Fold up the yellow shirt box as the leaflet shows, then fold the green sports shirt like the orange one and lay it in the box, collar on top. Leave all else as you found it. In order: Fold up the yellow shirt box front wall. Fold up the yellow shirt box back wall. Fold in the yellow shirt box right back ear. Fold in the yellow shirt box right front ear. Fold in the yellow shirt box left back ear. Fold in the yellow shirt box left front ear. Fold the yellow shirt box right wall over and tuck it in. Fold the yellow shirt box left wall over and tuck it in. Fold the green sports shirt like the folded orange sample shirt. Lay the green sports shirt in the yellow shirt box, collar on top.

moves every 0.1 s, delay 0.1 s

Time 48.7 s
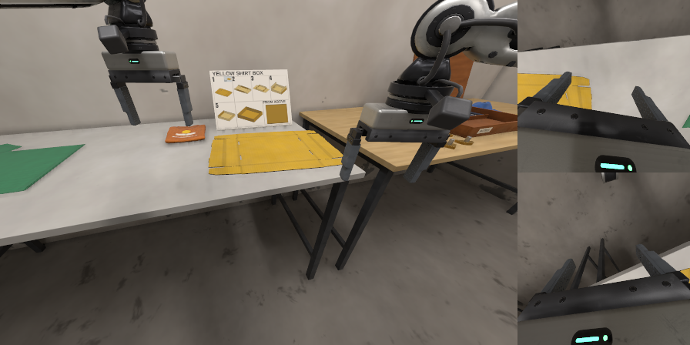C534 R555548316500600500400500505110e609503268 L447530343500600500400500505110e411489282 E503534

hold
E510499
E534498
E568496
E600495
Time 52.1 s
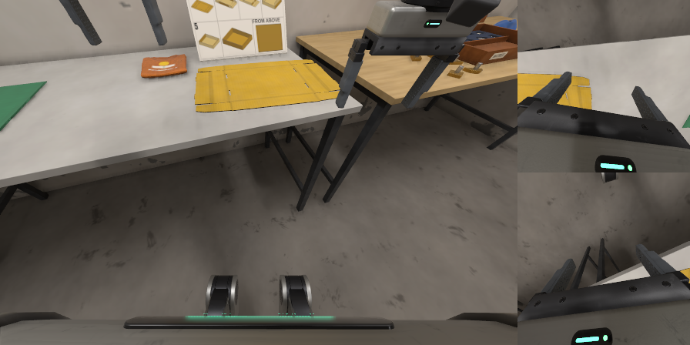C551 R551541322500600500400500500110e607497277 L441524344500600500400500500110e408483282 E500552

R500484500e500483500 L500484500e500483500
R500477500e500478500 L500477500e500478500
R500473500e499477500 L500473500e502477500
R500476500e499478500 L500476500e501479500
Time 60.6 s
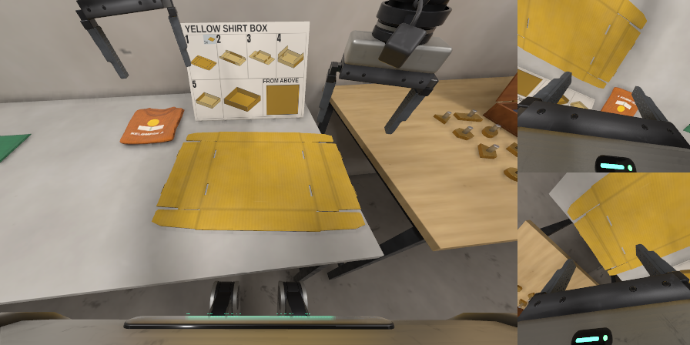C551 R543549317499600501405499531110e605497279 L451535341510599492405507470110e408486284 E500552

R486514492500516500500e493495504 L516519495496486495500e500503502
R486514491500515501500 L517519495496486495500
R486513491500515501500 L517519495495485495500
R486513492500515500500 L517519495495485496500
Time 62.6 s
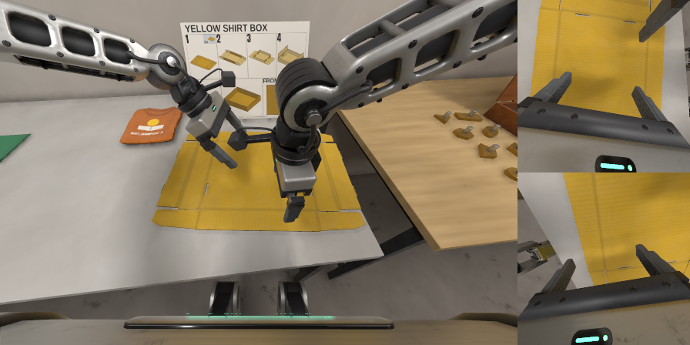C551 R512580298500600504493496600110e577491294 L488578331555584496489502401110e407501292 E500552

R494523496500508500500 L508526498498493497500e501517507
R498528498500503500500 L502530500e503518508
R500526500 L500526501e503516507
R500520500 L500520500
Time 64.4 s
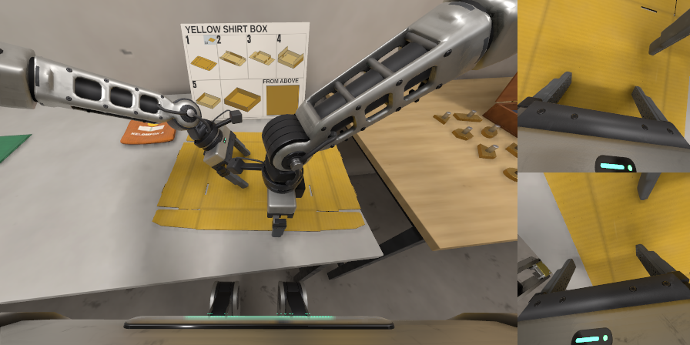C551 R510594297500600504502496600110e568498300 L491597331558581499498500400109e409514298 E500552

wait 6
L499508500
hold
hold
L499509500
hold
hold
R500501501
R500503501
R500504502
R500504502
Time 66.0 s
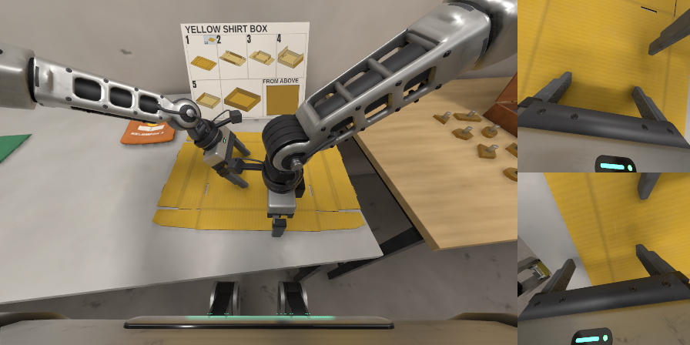C551 R510595297500600504502496600110e568498301 L491597331558581499498500400109e408514298 E500552

R500504502
R500503501
R500503501
R500504501
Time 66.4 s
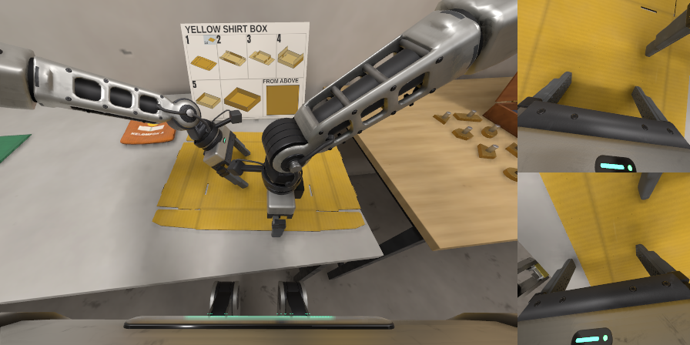C551 R510596298500600504502496600110e568499301 L491597331558581499498500400109e408514298 E500552

R500504502
R500503502
R500503501
R500504501
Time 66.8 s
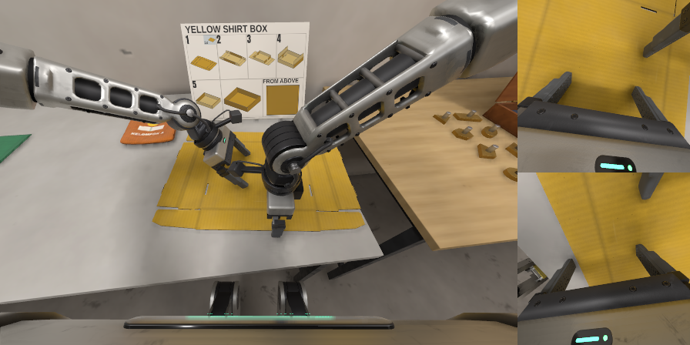C551 R510598298500600504502496600110e568500301 L491597331558581499498500400109e408514298 E500552

R500504502
R500500501
hold
hold
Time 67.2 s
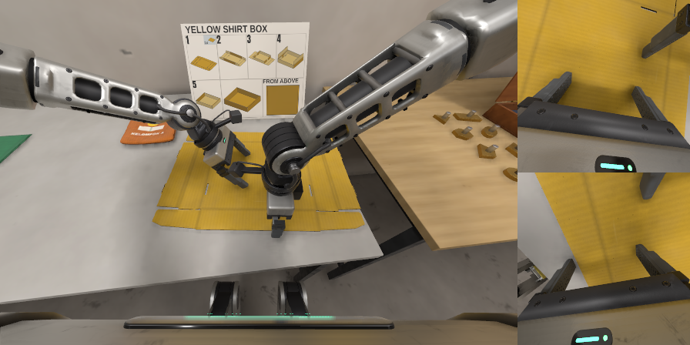C551 R510598298500600504502496600110e568501302 L491597331558581499498500400109e408514298 E500552

hold
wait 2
R500501502500499500500
R500501504
R500501504
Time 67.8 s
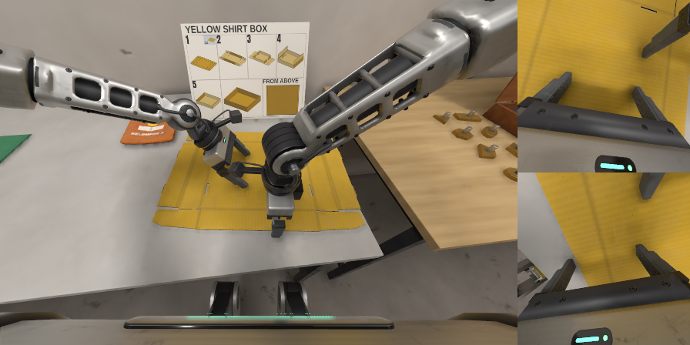C551 R510598298500600504501496600110e568501302 L491597331558581499498500400109e408514298 E500552

R501501504
R501501505
R500501504
hold
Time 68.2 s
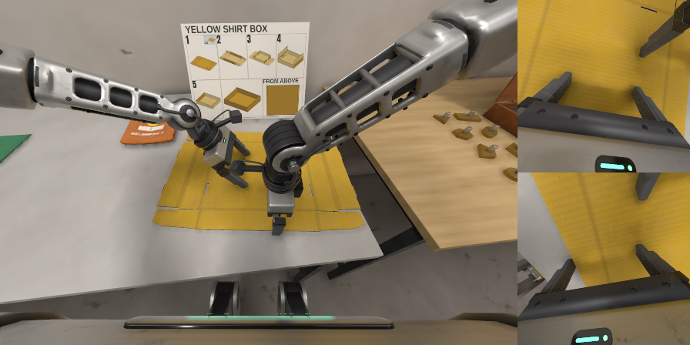C551 R510598299500600504501496600110e568501302 L491597331558581499498500400109e408514298 E500552

R500500503501500500500
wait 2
R500499503
R500498503
R499497503
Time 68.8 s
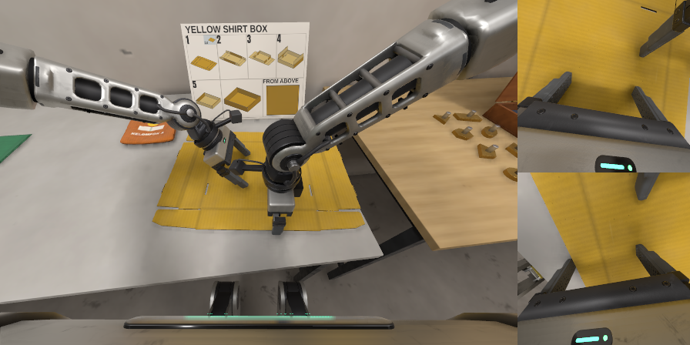C551 R510598300500600504501496600110e568501302 L491597331558581499498500400109e408514298 E500552

R499496502
R499495503
R500495503
R500495502
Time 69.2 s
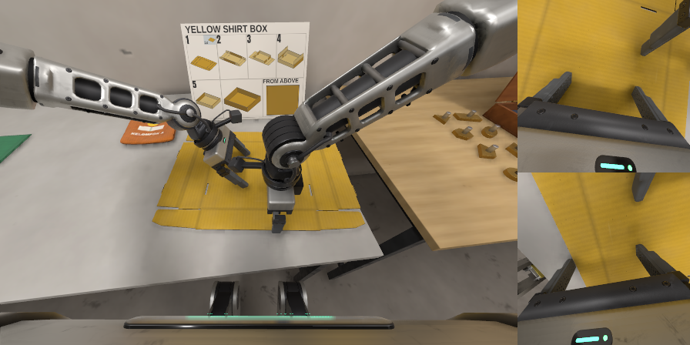C551 R510596300500600505501495600110e569500301 L491597331558581499498500400109e408514298 E500552

R500495502
R500495502
R500495502
R500495503
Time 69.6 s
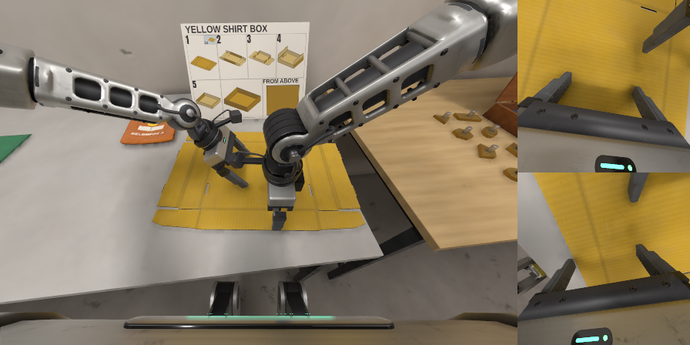C551 R510594301500600505501495600110e570499301 L491597331558581499498500400109e408514298 E500552

R500495503
hold
hold
R500501501
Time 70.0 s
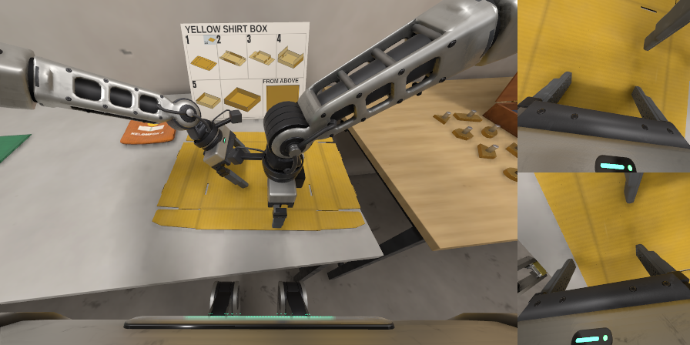C551 R510592301500600505501495600110e570498300 L491597331558581499498500400109e408514298 E500552

hold
hold
hold
R500501501
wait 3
L500511499
L500513499
L499514499
L499515499
hold
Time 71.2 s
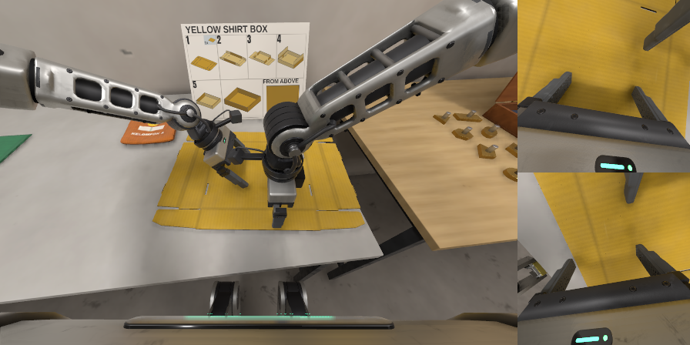C551 R510592301500600505501495600110e570498300 L491597331559581499498500400109e408514298 E500552

R500501502
hold
hold
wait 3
R500505497
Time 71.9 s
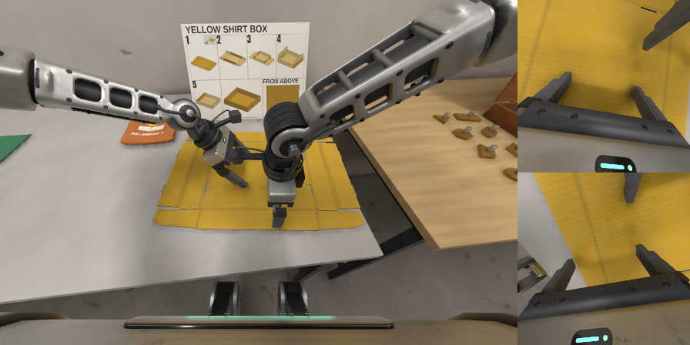C551 R510592302500600505501495600110e570498300 L491597331559581499498500400109e408514298 E500552

R500510492
R500512493
R500512497
R500510500
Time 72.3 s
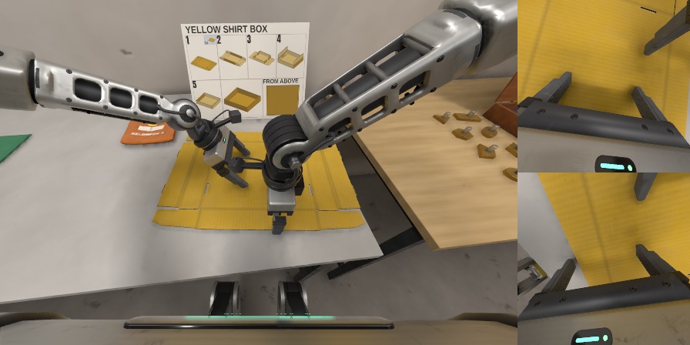C551 R510596299500600505501495600110e569499301 L491597331559581499498500400109e408514298 E500552

R500507501
R500504502
hold
hold
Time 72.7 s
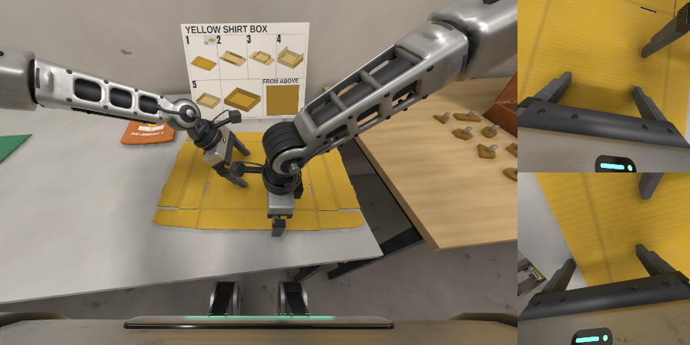C551 R510598299500600504501496600110e568501302 L491597331559581499498500400109e408515298 E500552

R500502505
R500502508
R500501511
R500501511
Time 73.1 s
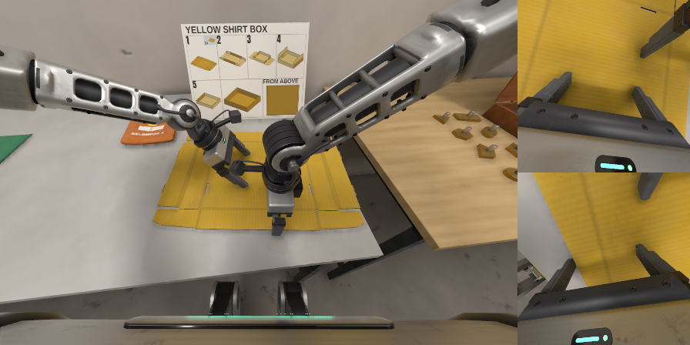C551 R510598300500600504501496600110e568502302 L491597331559581499498500400109e408515298 E500552

R500501509
R500500509
R500498508
R500495508 L500516498
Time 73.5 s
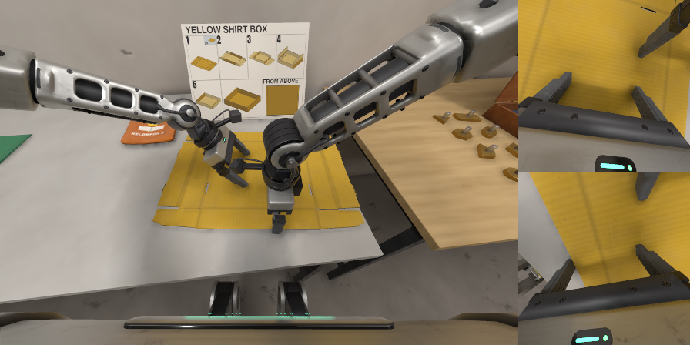C551 R510598300500600503501497600110e569502302 L491597331559581499498500400109e408515298 E500552

R499492507
R499491508
R499490509e501491496
R499489510
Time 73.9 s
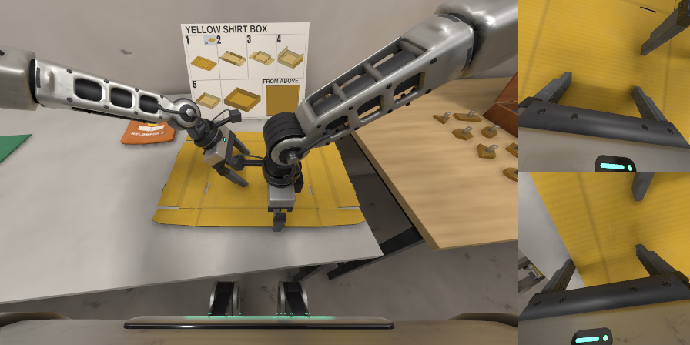C551 R510596301501600504501496600110e569501302 L491597332559581500499500400109e408514298 E500552

R498488510
R498487512
R499488513
R499490513
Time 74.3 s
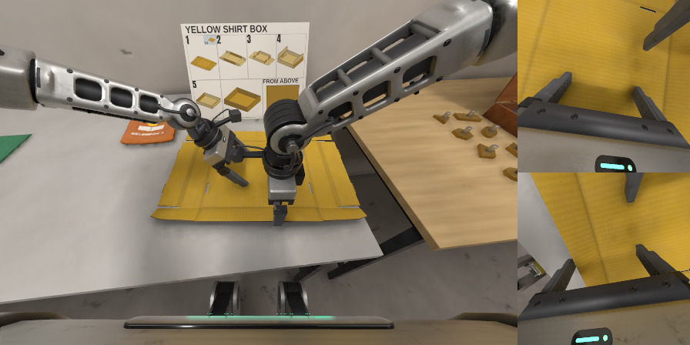C551 R510592303501600503500497600110e570498300 L491597332559581500499500400109e408514298 E500552

R499494511
R499497509
hold
hold
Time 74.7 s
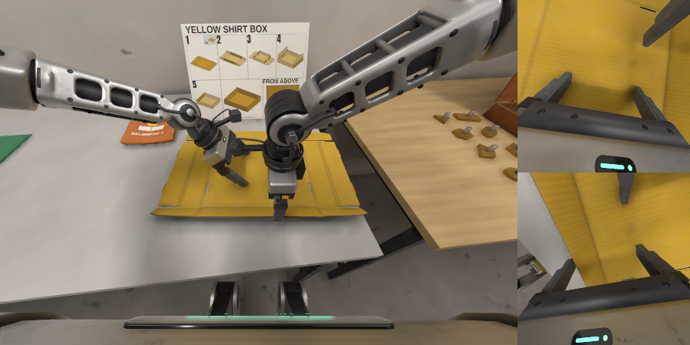C551 R510590304501600503500497600110e571497300 L491597332559581500499500400109e408515298 E500552

R499496511
R499493515
R499493518
R499495518
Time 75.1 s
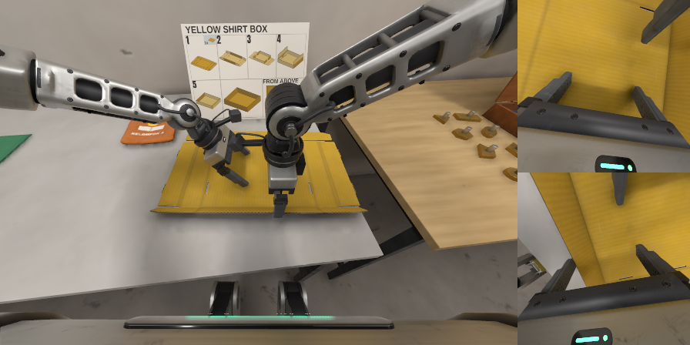C551 R510588306501600503501497600110e572497300 L491597332559581500499500400109e408515298 E500552

R499497517
R499498517
R499499517
R500500516
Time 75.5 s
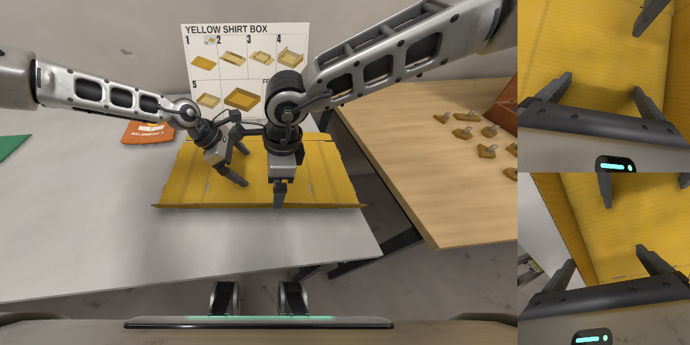C551 R510586311501600502500498600110e573498299 L491597332559581500499500400109e408515298 E500552

R500501512
hold
hold
hold
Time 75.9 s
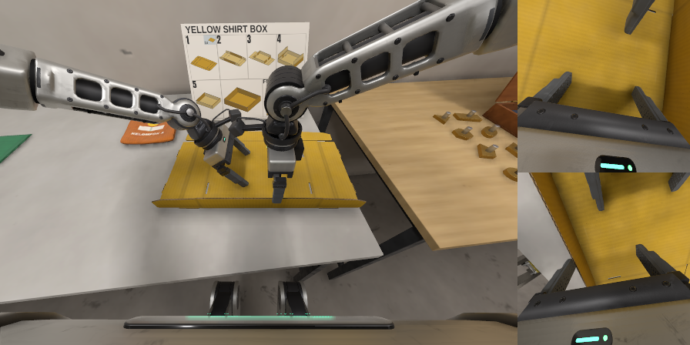C551 R510586313500600503501497600110e573498300 L491597332559581500499500400109e408515298 E500552

R500500507507501500500
R500499510512500500500
R500499511514500500500
R500499511513501500500
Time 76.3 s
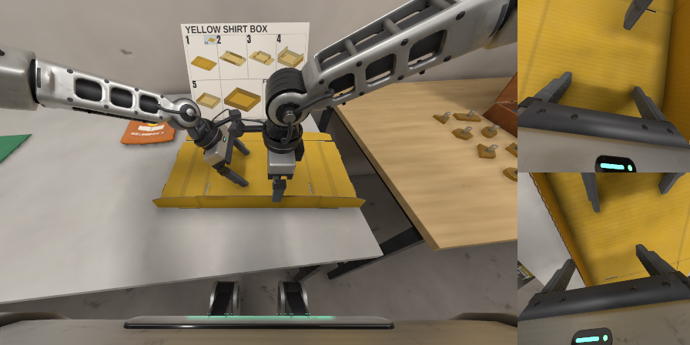C551 R510585315500599513501487599110e572496299 L491597332559581500499500400109e408515298 E500552

R500500511511501500500
R500501510509500500500e493491497
R500501508506500500500
hold
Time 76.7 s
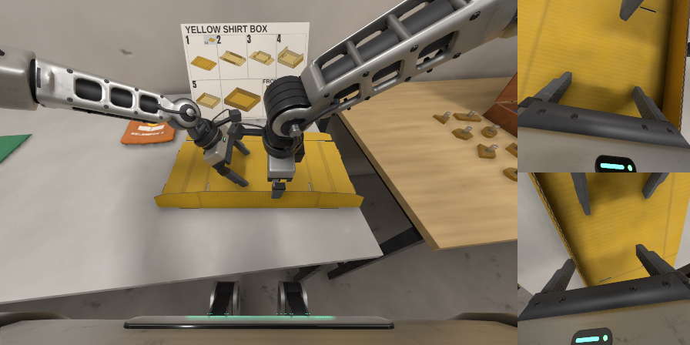C551 R510584317500597526501474597110e570492297 L491597332559581500499500400109e408515298 E500552

hold
hold
R501501498
R501500492
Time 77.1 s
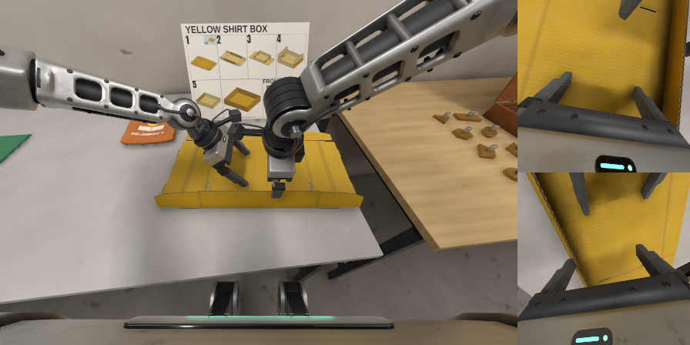C551 R510584317500596527501473596110e570492297 L491597332559581500499500400109e408515298 E500552

R500501488
R500501488
R500501488
R500500490
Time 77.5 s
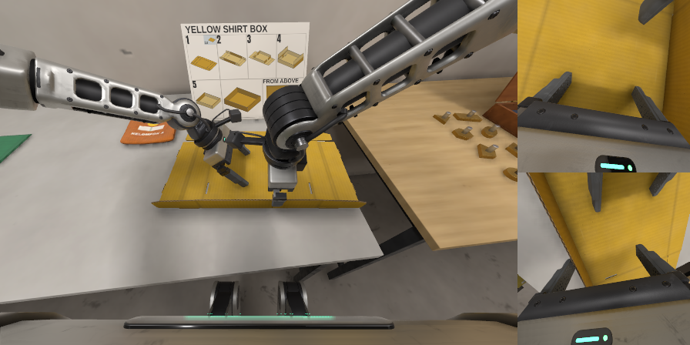C551 R510584311500596527501473596110e569490296 L491597332559581500499500400109e408514298 E500552

R500500494
hold
hold
hold
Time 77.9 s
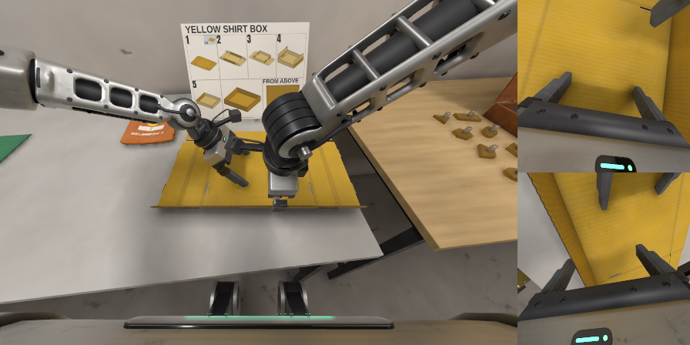C551 R510584308500596528501472596110e569490296 L491597332559581500499500400109e408514298 E500552

R500503496
R500506491500499500500
R500508489
R501507490
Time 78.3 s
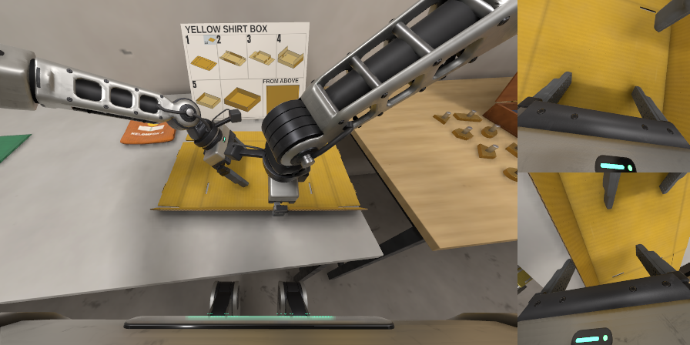C551 R510586306500596528500472596110e568490296 L491597332559581500499500400109e408514298 E500552

R501505493
hold
hold
hold
R501498513
